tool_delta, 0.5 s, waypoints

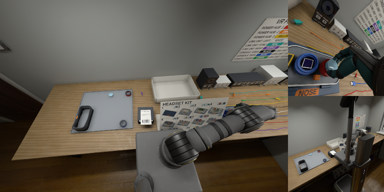R 693 675 337, 0 100 1, 41 -1 91, 33, tips 13 15 104, 18 61 105, 3 61 106. Base. Head -5 55. Camera 1543, 0 82 57, 100 0 0

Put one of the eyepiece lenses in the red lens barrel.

R498502504500500500485t501513497i499492498m501495497 B500500500
